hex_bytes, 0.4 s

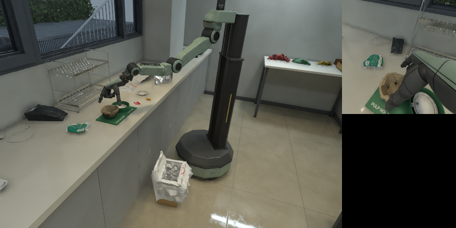R -369 611 1291, -10 90 -42, -98 0 22, 83, tips 19 -13 147, 19 125 148, 8 53 90, -14 49 79. Base. Camera 1534, 2 47 88, 100 -4 0

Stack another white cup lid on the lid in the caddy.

5528DC53C7FB7E3884480800800800800800800800800800800800800800800800
